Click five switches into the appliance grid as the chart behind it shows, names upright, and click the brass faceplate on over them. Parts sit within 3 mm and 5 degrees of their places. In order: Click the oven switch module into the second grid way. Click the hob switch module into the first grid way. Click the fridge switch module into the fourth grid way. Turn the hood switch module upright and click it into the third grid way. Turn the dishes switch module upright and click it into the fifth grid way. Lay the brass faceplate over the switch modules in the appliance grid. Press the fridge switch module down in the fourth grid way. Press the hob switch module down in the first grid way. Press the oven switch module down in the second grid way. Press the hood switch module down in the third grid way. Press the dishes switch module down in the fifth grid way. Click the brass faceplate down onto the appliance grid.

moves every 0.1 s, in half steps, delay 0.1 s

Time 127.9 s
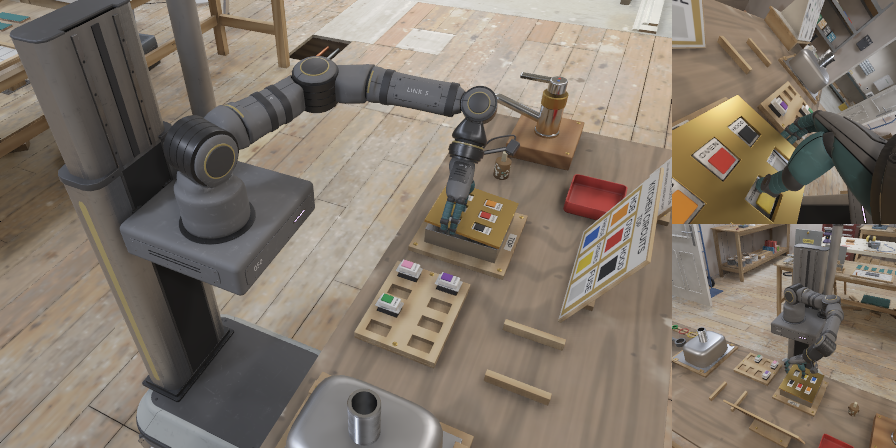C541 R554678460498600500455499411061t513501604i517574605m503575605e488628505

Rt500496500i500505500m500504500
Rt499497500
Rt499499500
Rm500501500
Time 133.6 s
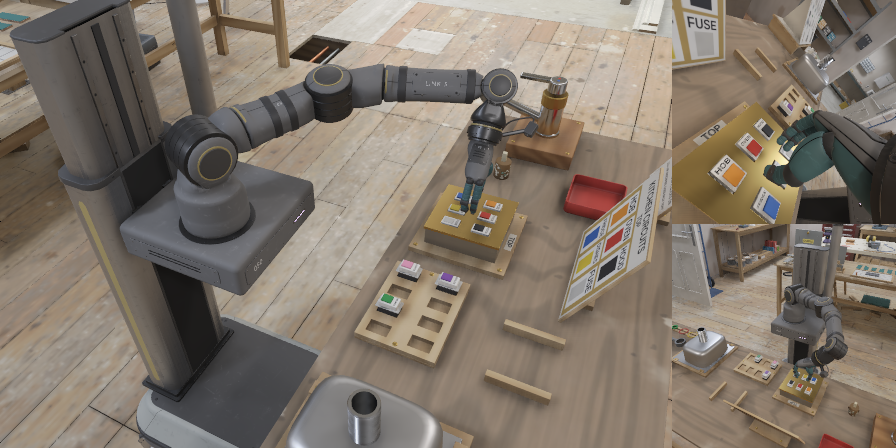C541 R564673467500600500454500411032t513517604i518562606m503562606e495628495

R499520499
R500520497
R500520497e501516501
R500520500
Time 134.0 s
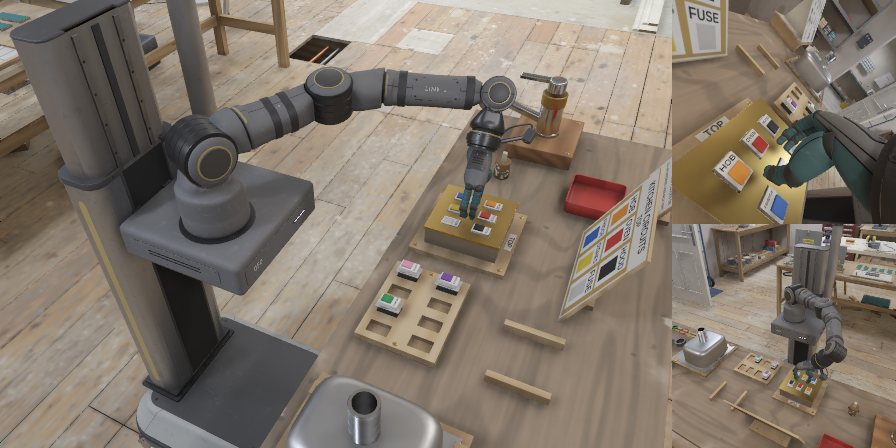C541 R563677467500600500454500411033t513517604i518562606m503562605e495629495

R499520499
R500524500
R500532500
R500534500t500500501i500501500
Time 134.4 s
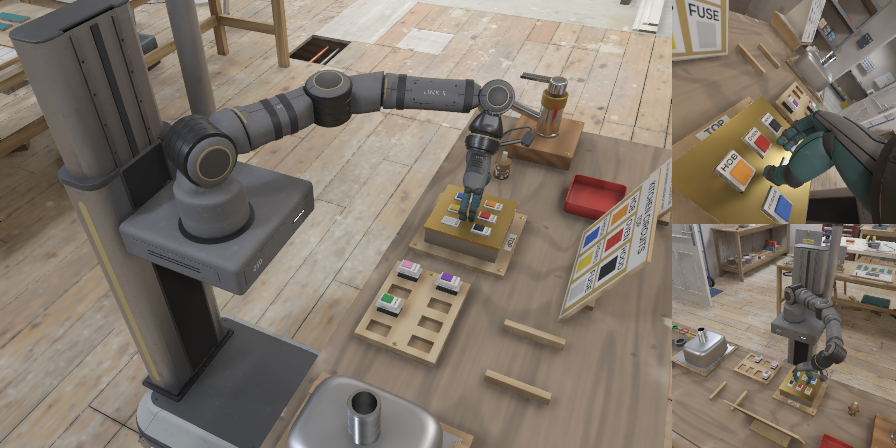C541 R563678467501600499454499411033t513516604i518561605m503562605e495631496

R500536500
Ri500502500
Rm500500501
hold
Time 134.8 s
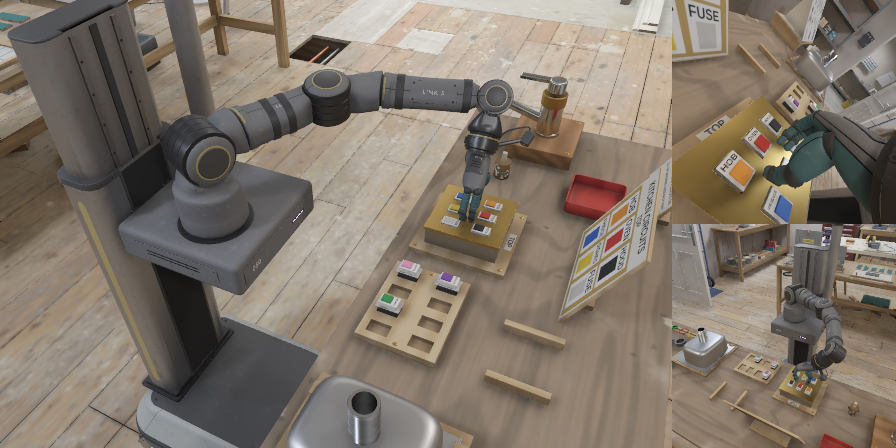C541 R563678467502600499454500411033t513516604i518561605m503562605e495631496

Rt500506500i500497500m500499501
R501524501t500505500i500498500m500500501
R501502501t500498501i500504501m500505501
R500482500t500490501i500510501m500510501
R500462500t500487500i500512500m500511500
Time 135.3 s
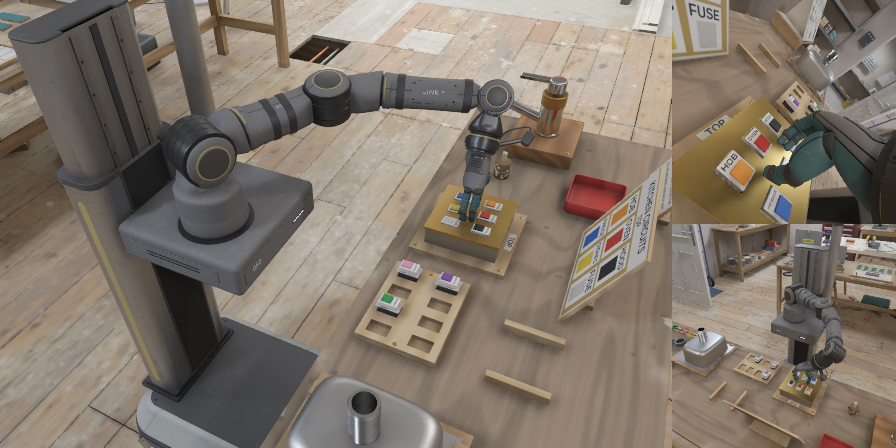C541 R563678467501600500454500411033t513517604i518562605m503563605e495630496

R499454499t500488500i500510500m500509500
R500468497t500494499
R499486496m500501500
hold
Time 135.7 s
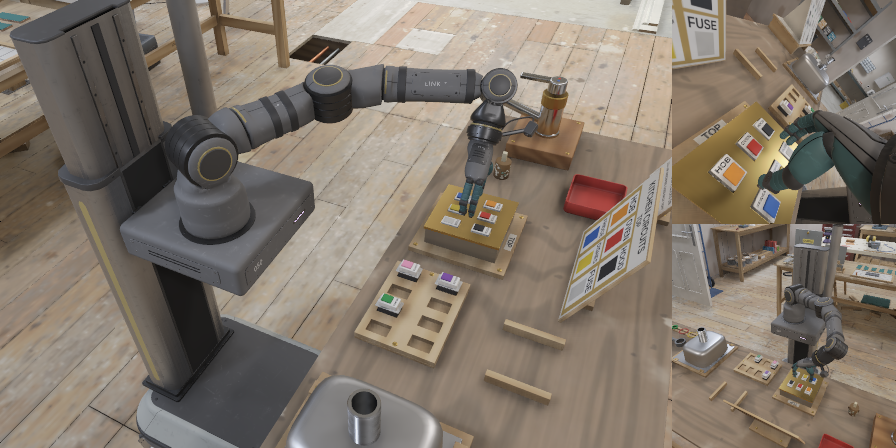C541 R564673467500600500454500411055t513505605i518573606m503574605e495628495

hold
hold
R486504489
R472508480
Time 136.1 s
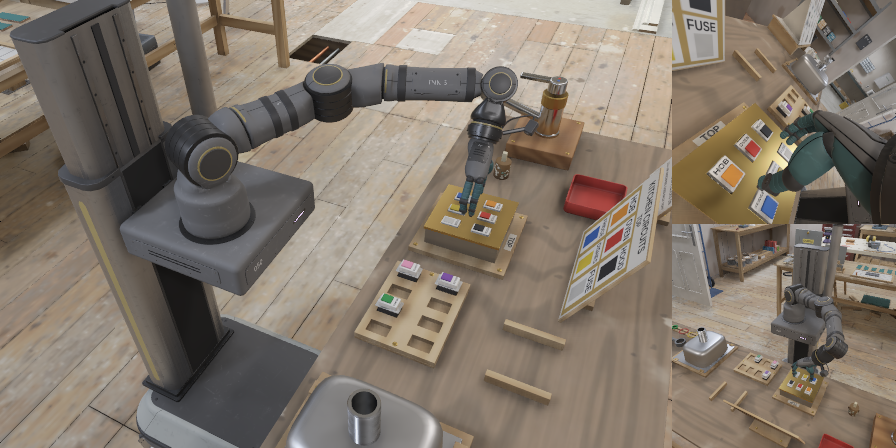C541 R563672467500600500454500411057t513504604i518574606m503574605e495627495

R459512473500500503500
R453512471e471502544
R454512469499500504500
R460512472
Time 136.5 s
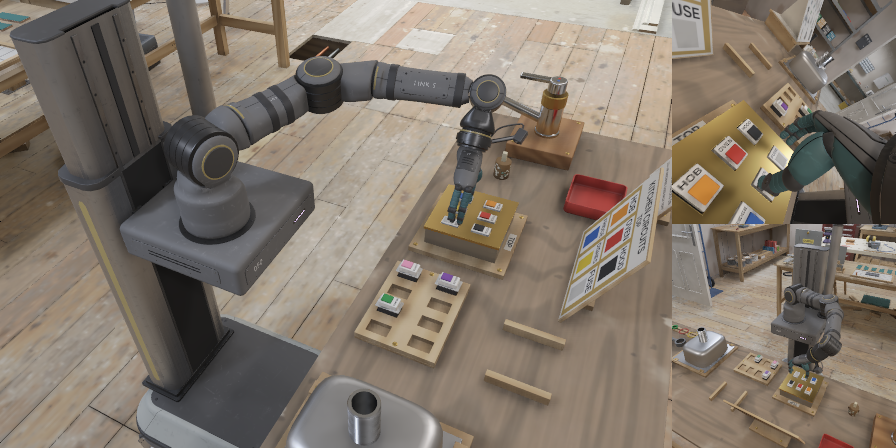C541 R557674463499600500454499411057t513504604i518574606m503574605e491626502

R473508482
hold
hold
hold
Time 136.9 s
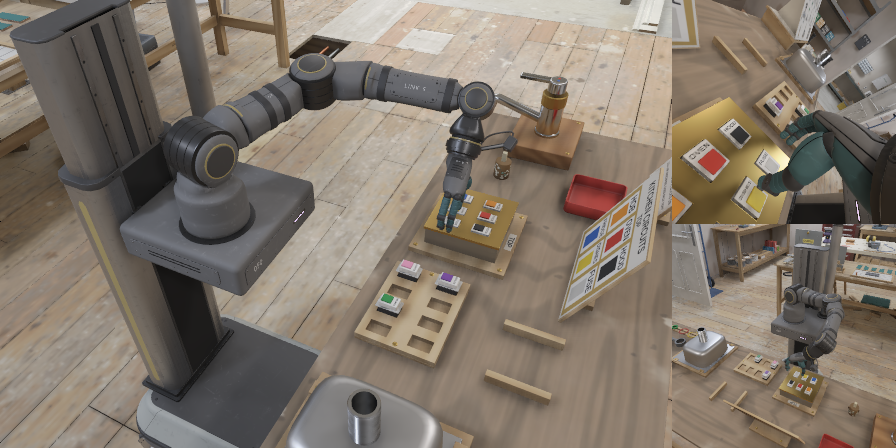C541 R552675460498600499454498411057t513504604i518574606m503574605e487627506

R501494504t500504500i500499500m500497500
R503488511500500497500t500506500i500497500m500495500
R507486518501500496500t500506500m500495500
R507488521t500505500i500496500m500495500
R509492523t500505500i500496500m500495500
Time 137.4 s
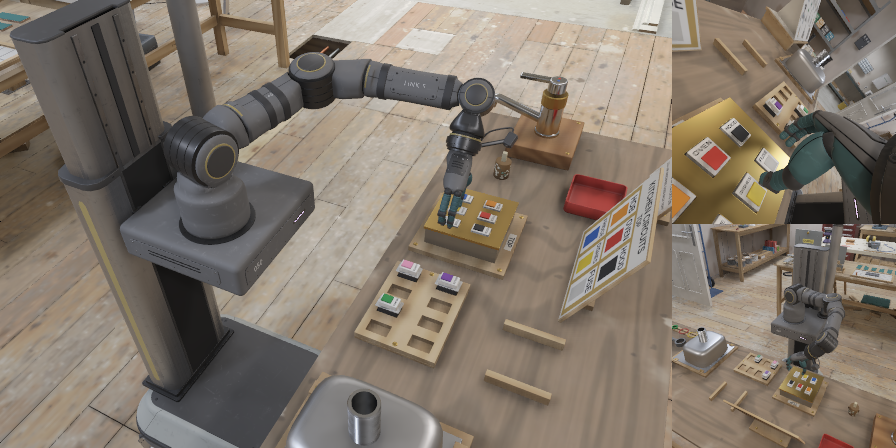C541 R553674461499600499454499411051t513508604i518573606m503571605e487626506

R509496523t500504500i500496500m500495500
R511498523t500504500i500496500m500495500
R511500523t500504500i500495500m500495500
R510500521i500495500m500495500
